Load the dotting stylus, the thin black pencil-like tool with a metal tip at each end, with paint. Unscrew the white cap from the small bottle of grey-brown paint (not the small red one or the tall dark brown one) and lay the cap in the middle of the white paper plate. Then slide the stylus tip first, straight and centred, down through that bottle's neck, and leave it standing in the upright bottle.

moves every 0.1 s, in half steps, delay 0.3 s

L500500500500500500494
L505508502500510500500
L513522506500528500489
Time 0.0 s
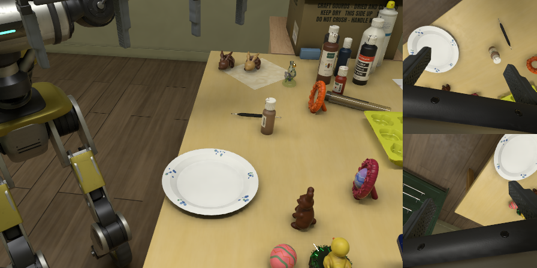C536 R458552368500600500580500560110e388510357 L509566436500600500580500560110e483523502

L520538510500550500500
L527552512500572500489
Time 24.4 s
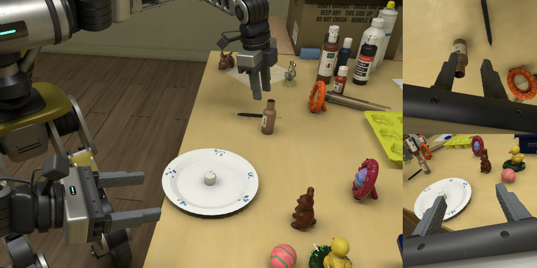C536 R480601346588526539541500409075e360576321 L535616450532595496544489589028e486557513

L480552526477468476500
L489544512487484488500
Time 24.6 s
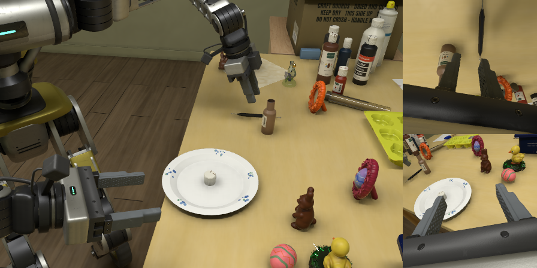C536 R479601346588526539541500409075e360576321 L532621454543590495530491595028e478555520

L497528503496494495497
hold
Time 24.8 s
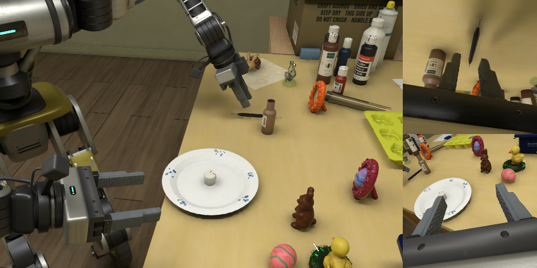C536 R480601346588526539541500409075e360576321 L530627457552585493517498599028e473555523

hold
hold
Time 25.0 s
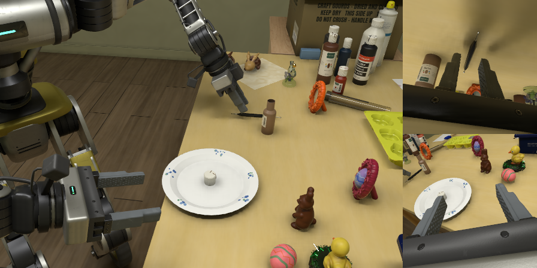C536 R480601346588526539541500409075e360576321 L529630458554584492514500599025e474555523

L500500500
hold
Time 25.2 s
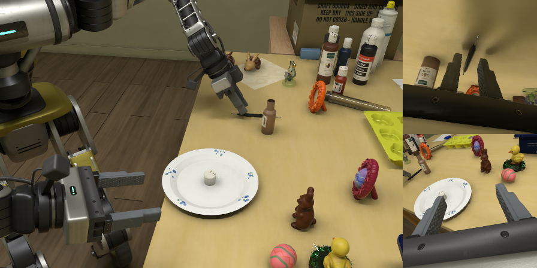C536 R480601346588526539541500409075e360576321 L530630458554584493514500599025e474555522

hold
L500508500500500500497
L500516500
L500518500
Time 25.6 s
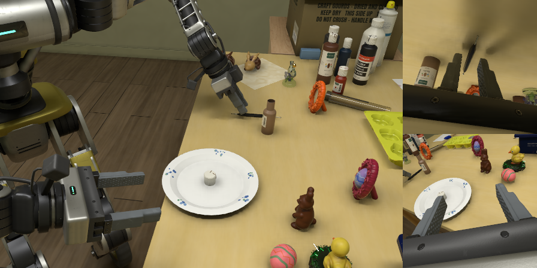C536 R480601346588526539541500409075e360576321 L529630458554584493514500599025e474555522

L500516500
L501510502
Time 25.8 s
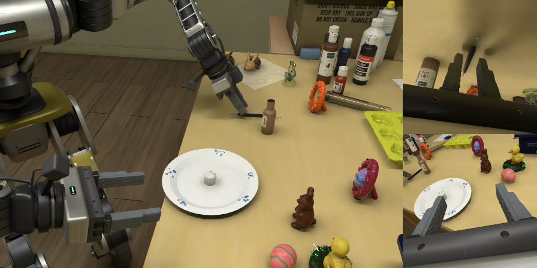C536 R480601346588526539541500409075e360576321 L530632457554584493514500599022e475555522

hold
hold
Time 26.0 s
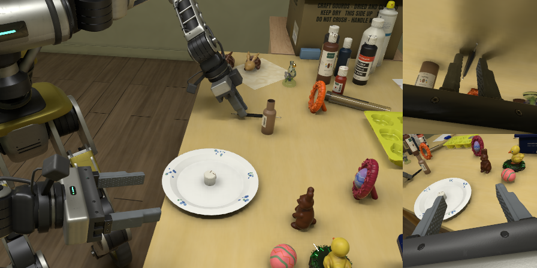C536 R480601346588526539541500409075e360576321 L530634457554584492514500599022e475555521

hold
L500500500500500500478
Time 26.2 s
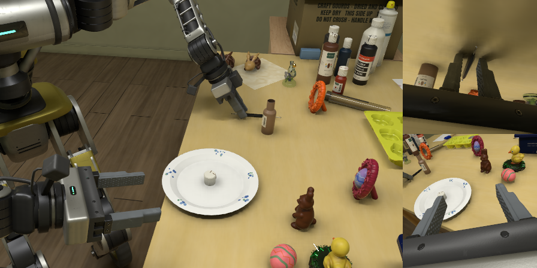C536 R480601346588526539541500409075e360576321 L530634458554584493514500599022e476555521

hold
hold
hold
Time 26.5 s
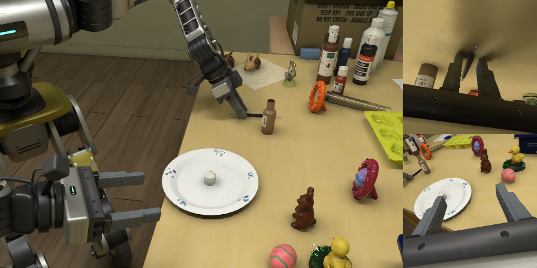C536 R480601346588526539541500409075e360576321 L530634458554584493514500599011e476555521

hold
hold
